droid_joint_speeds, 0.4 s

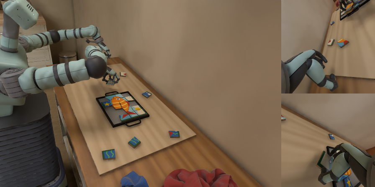R joints 115 49 -87 107 113 -122 164, 562 -105 66, 0 0 -100, 76 -65 0, 27, tips 13 12 91, 13 66 92, 5 38 52. L joints 82 65 -46 80 120 -80 1, 653 238 76, -1 -1 -100, -62 78 0, 27, tips 13 -12 91, 13 -66 92, 6 -37 62. Torso joints 124. Base. Camera 193 -1001 627, 46 70 -54, 86 -49 10

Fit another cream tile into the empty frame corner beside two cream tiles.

[0.62, -0.18, -0.99, -0.60, 0.64, 0.43, 0.35, 0.85, 0.000, 0.000, 0.000, 0.000, 0.000, 0.000, 0.000, 0.000, 0.000, 0.02, 0.02, -0.01, 0.01, 0.02, 0.00, 0.01, 0.67, 0.000, 0.000, 0.000, 0.000, 0.000, 0.000, 0.000, 0.000, 0.000, -0.005, 0.000, 0.000, 0.000]
